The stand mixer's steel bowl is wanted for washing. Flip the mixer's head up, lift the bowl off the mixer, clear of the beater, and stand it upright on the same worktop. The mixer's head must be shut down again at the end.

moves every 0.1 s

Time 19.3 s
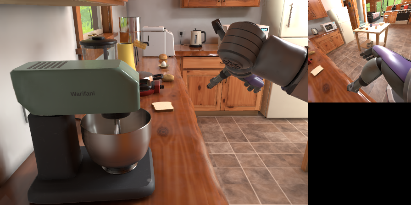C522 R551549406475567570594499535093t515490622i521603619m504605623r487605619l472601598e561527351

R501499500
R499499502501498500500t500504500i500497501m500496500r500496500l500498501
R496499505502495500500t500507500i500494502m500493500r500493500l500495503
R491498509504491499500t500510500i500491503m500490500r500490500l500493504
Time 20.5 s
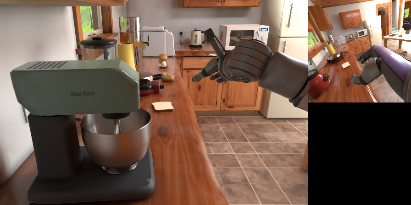C522 R534546417446555564564478574047t515516622i521578623m504577623r488579620l472581607e567534354

R484496507510483497500t500504499i500493499m500495499
R485497507510483497500t500497500i500498500m500499500l501500500
R485497507510482497500t500501500l500499500
R486497506510483497500t500504499i500499500m500499500
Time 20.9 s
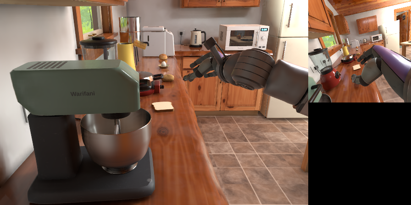C522 R526545419434550556544465583044t515517622i521576623m504576623r488577620l472579607e571538357

R487497505511483497500t501517496i500491499m500496499l500499500
R488498504511483497500t500501500i500501500m500501500
R490499503511484497500i500503500m500502500
R491499502511484498500
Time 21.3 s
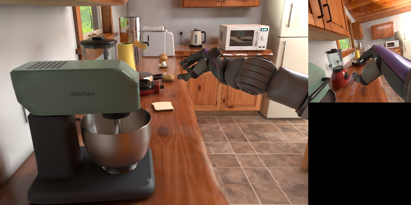C522 R521544420425546547523450584039t515521622i521575623m504576623r488577620l472578607e576542362

R492499502512484498500l500499500
R493499501512484498500
R494499500512484498500l500501500
R496499500513484499500l500501500
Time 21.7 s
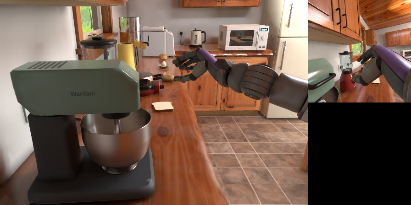C522 R517544420417542537502436577042t515519622i521576623m504576623r488577620l472578607e580547368

R497500499513485500500
R498499498513485500500
R499500497513485500500
R500499497514486501500
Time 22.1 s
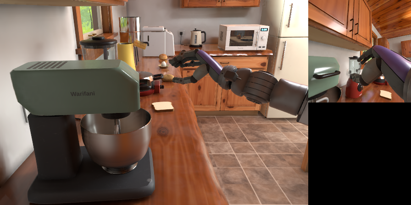C522 R515544419411536526487423563042t515519622i521576623m504576623r488577620l472578607e585552375

R500499496514487501500
R501499495515487502500
R501500494515486503500
R502501493515487503500
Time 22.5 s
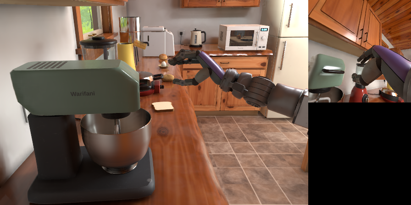C522 R515544416406530516479412542042t515519622i521576623m504576623r488577620l472578607e587556382

R501502493514487503500
R502502491515487503500
R502504491515488504500
R503504491514489505500
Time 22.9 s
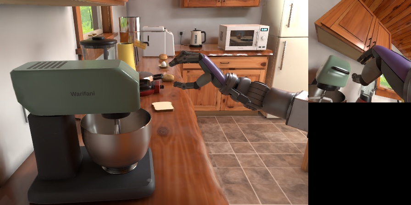C522 R515545412403523506478404519042t515519622i521576623m504576623r488577620l472578607e588561389

R503505491513489504500
R503504493511490504500
R503503494509492503500
R502503495506495502500
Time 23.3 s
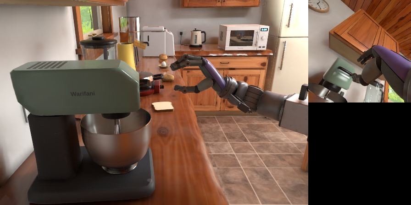C522 R516547409402519497481402502042t515519622i521576623m504576623r488577620l472578607e588565395

R502502496504496502500
R502500498502498501500
hold
hold
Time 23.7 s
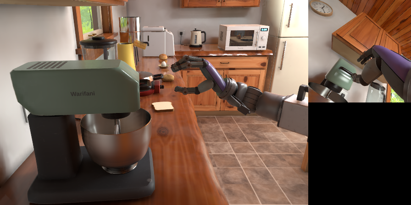C522 R516548409402518495482402499042t515519622i521576623m504576623r488577620l472578607e587566396

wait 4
R502499499
R502498499
hold
hold
R500499499i500501500r500499500l500497501
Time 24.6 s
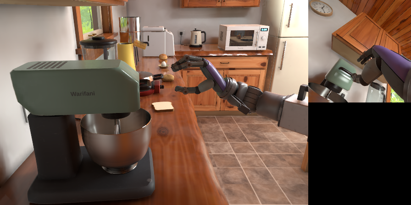C522 R517547408402518495482402499042t515519622i521576623m504576623r488577620l472578607e588566396

R494500498t500504500i500498500m500497500r500495500l500490501
R487502497t500505500i500496500m500496500r500494500l500490501
R477504496500499500500t500505500m500496500r500494500l500494500
R472504494t500504500i500497500m500496500r500494500l500498500
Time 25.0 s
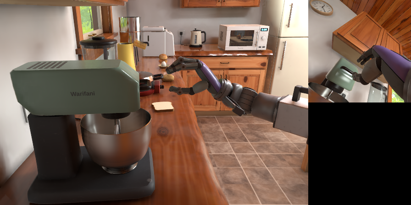C522 R511549408402518494482402499034t515523622i521572623m504573623r488571620l472569608e583566396

R472504495t500504500i500498500m500496500r500494500l500499500
R475503496t500504500i500497500m500496500r500494500l500496500
R480503498t500504500m500496500r500494500l500497500
R485502498t500504500i500498500m500496500r500494500l500496500
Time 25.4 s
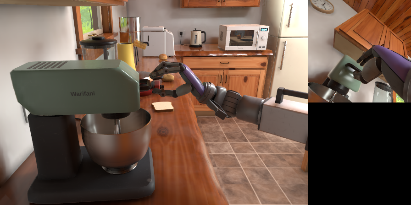C522 R500550406402518494482402499026t515528622i521569623m504568623r488563620l472566608e573568396

R491501499t500504500i500497500m500496500r500494500l500494500
R496500499t500504500m500496500r500494500l500493500
R499499500t500505500i500497500m500496500r500494500l500493499
Rt500505500i500497500m500496500r500499499l500493499
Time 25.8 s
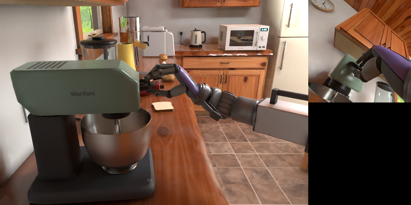C522 R498551406402518494482402499017t515533622i521566623m504563623r487558621l472558608e570568396

Rt500504500i500497500m500496500
Rt499500500i500497500m500496500l501498500
Ri500497500m500496500
Ri500497499m500495500
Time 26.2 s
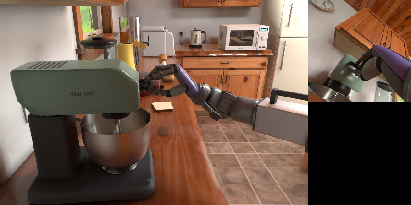C522 R497551406402518494482402499011t515534622i521563623m504558623r487559620l473554607e570568396

Ri500496500m500501500
hold
Ri500499500
Ri500499500
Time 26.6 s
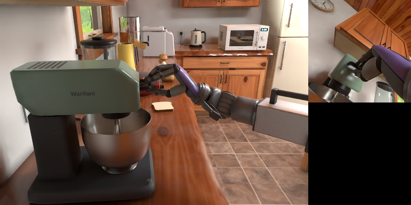C522 R497551406402518494482402499010t515534622i521558622m504559623r487559620l473554607e570568396

Ri500496499
hold
Ri500499500
R501498499t502514495i499494498m500496498r500498499l500501500
R500495499500500501500t504526488i499487496m500493497r500496499
R499488499t505534481i499482493m500490495r501495498
R497479499500500502500i499484494m500493497
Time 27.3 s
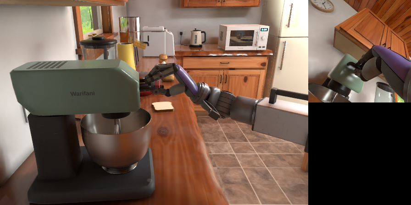C522 R497549406402517494483401499005t515535622i521554621m504556621r487556619l473555607e570567396

R494470499500500503500t505535481m501494498
R490461498500500504500t505535480r500498500
R485454498500500504500
R481450498499500505500
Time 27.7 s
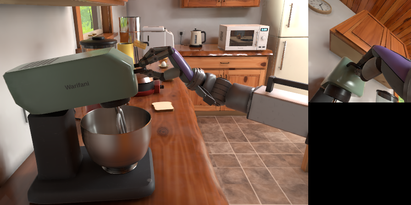C522 R492536406401514494487401499003t514536621i518554621m505555621r488556619l473555607e565558396

R477451498499500505500r500497499
R474453498499500505500
R472456497500500505500
R471459497500500505500
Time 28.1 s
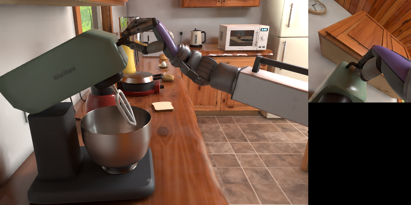C522 R481518405400508494492400500001t515538621i518553620m505553621r488555619l473555607e553545397

R472465497500500505500
R475471497499501504500
R478476498499501504500
R482480498500500503500t505532482i502486494r500497499
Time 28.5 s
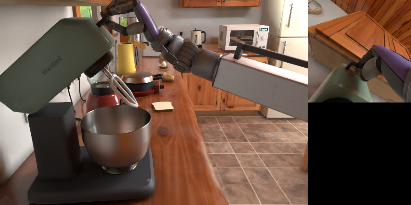C522 R470506404400502494498400500000t515538621i518553620m505552621r488554619l473555607e541537397

R487485498
R493490498500500501500
R497492498i495494497m500498498
Rt504532482i494495498m500498499
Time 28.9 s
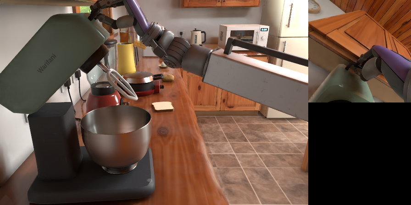C522 R465503405400500494500400501000t516539620i525550619m505550619r488552618l473555607e536534397

Rm500499500
Rt505530483i498490496
Rm500498499
R505499499t504523489i499492497
R504499499t501508497i500497499m500499500
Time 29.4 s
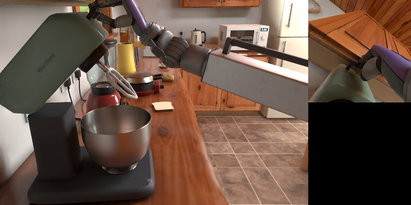C522 R464503404400500494500400500000t515540620i521552620m505550620r487552618l473555607e536534397

R504498500t500499500i501500500m500501500r500501500
Ri500501500l500501500
R505500500t500501499m500502500l500502500
R505501500i499502500r500502500
